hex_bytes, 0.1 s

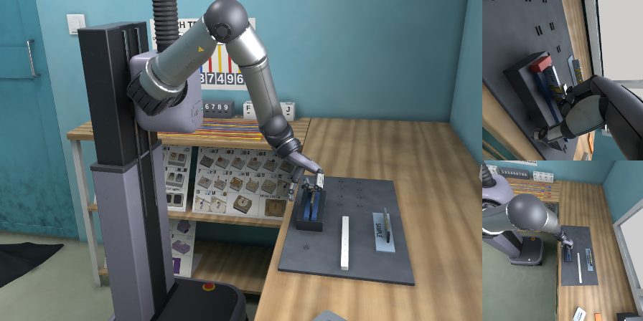R 151 491 986, -9 91 -42, 98 0 -22, 20, tips 19 -1 105, 16 27 72, 5 37 62, -8 34 55. Base. Camera 537, -1 37 93, 100 3 0

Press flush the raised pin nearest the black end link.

810801829800800800C16800800800800800800800800800800800800800800800
